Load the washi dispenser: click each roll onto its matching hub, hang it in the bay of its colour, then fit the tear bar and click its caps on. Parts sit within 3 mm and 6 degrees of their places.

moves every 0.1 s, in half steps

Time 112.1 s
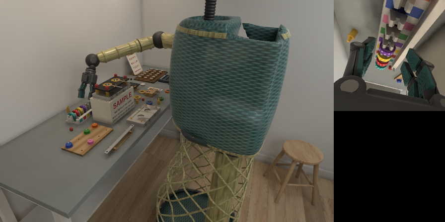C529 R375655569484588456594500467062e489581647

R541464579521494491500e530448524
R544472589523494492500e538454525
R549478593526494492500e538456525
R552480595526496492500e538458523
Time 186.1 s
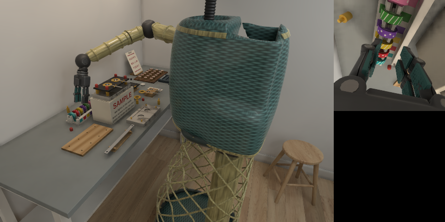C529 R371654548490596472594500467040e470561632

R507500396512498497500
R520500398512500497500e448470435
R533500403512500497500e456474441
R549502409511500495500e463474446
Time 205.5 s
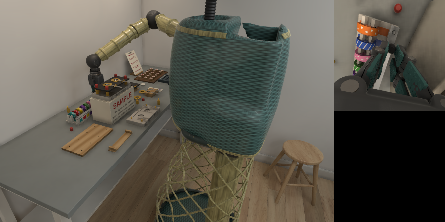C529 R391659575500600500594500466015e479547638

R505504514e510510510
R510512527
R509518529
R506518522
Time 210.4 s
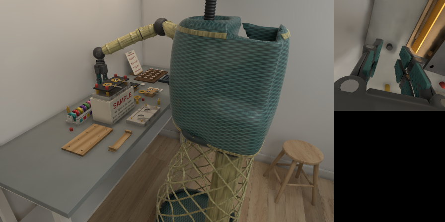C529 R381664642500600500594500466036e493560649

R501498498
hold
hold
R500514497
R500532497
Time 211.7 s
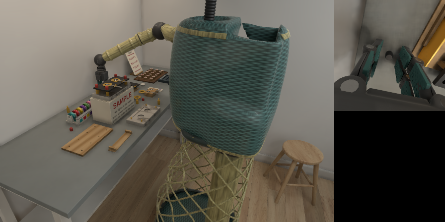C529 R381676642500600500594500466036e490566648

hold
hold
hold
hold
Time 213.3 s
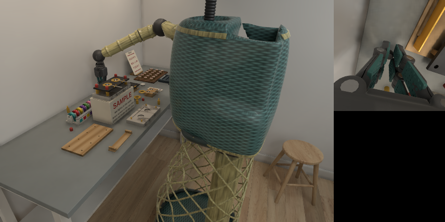C529 R381666638500600500594500466011e491560649

R495446435
R494458416
R492474403e480478483
R492486395e473490480
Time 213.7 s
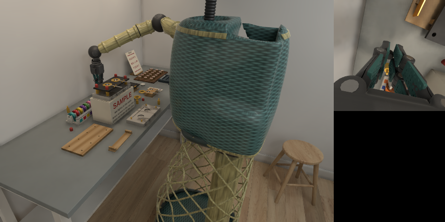C529 R379657621500600501594500466011e488553646

R493494391e469488475
R491496390e464492471
R491498387
R491500387
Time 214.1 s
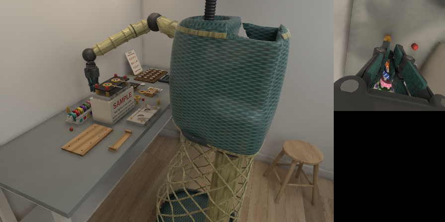C529 R377656597500600500594500466011e480551639

R491500387e457494461
R492500388e457502461
R492500388e456496455
R492502388e455498453
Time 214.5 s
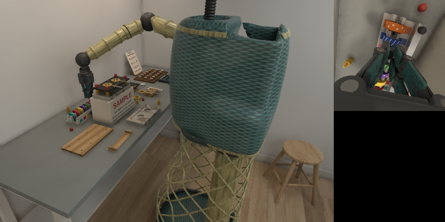C529 R375656572500600500594500466011e470549630

R492500388e453500449
R492500388e452494443
R491500387e454498441
R491500390e455502440
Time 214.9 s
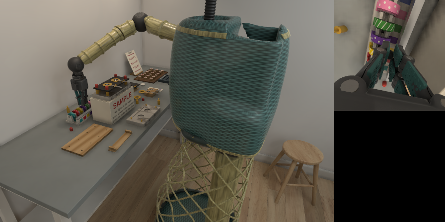C529 R373656547501600500594500466011e459549617

R492502395e458502439
R492504405e462504443
R493506421e468508449
R496506438e477506461
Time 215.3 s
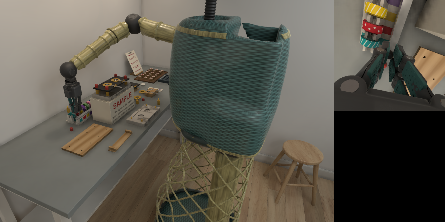C529 R371657527501600501594500466011e450550604

R498506459499498502500e484504474
R499504474e492504487
R499502487
hold
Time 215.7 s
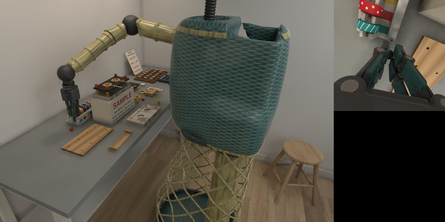C529 R371658520500600500594500467011e447551600

hold
hold
R505506514
R507510528
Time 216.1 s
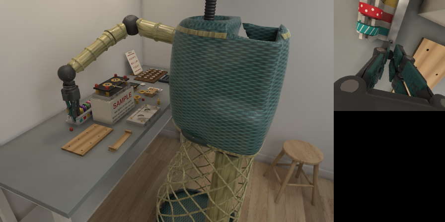C529 R372659522500600500594500467011e448551601

R507514528
R507518520
R506522509
R502522501e499516502
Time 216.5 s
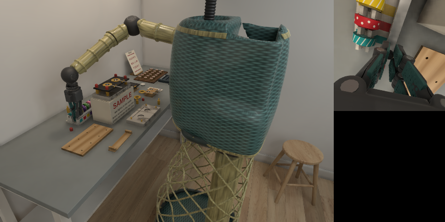C529 R373663525500600500594500467011e449552604

R498522499e497516498
R500522500e495518496
R500524500
R500532500
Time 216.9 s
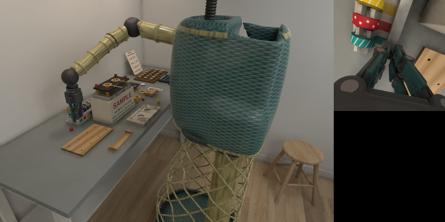C529 R373665525499600500594501467011e449554604

R500534500
hold
hold
hold
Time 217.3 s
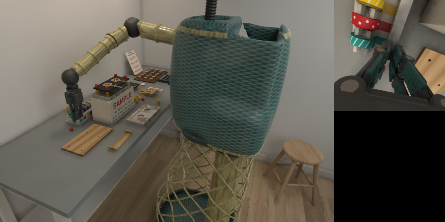C529 R373666525499600500594501467011e448555603

R500520500
R500510500
R500502500
R500496500
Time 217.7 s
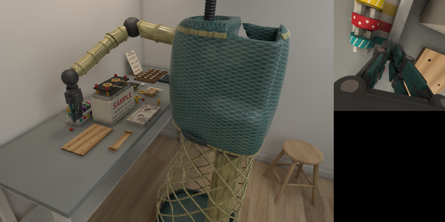C529 R373666525500600500594500467011e449554603

R500494500
hold
hold
R500494500500502500515
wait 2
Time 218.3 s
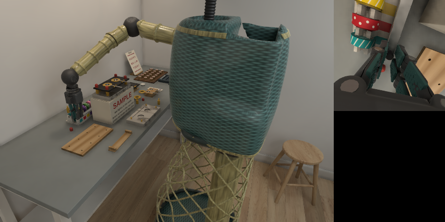C529 R373665525500600500594500466025e449553604

hold
R500498500
R500490500e502502504
R501476498
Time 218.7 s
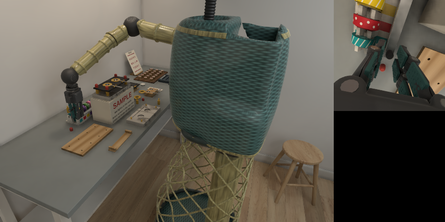C529 R372664526500600500594500466026e449553604

R503464500
R498452506
R494444515e512476514
R485442531
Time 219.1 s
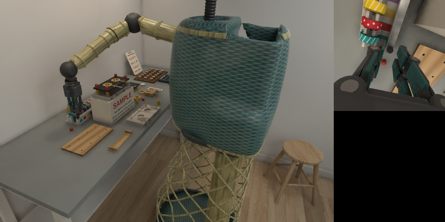C529 R372654527500600500594500466026e451548606

R477450548
R472458559
R471462560e517494525
R473470557
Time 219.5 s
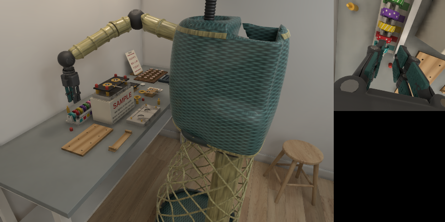C529 R366644539500600500594500466026e455544611

R479478549
R483484537
R488488523
R493494512
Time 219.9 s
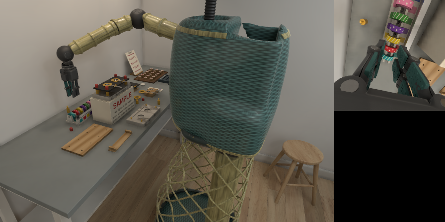C529 R363640548500600500594500466026e457543613

hold
R500500500
hold
hold
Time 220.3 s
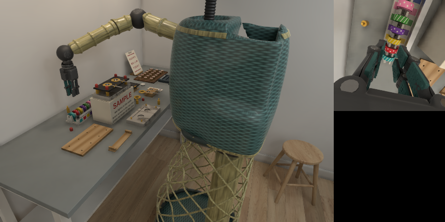C529 R362640548500600500594500466026e457543613

hold
hold
hold
hold
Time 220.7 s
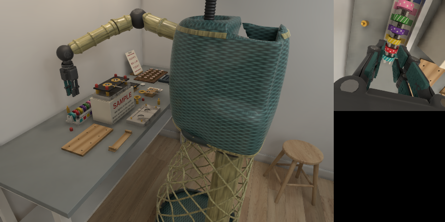C529 R362640548500600500594500466026e457543613

done
